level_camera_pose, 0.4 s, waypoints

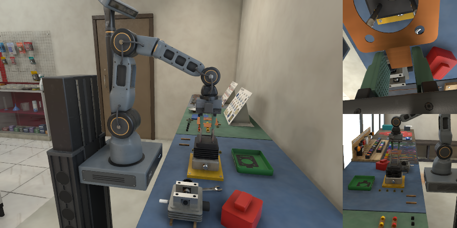R 145 223 713, 0 100 -1, 99 0 -17, 33. Base. Camera 456, 0 25 97, 100 -1 0
R536556428500600499599500483033 B500500500

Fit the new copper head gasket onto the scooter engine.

R536555429500600499599500483023
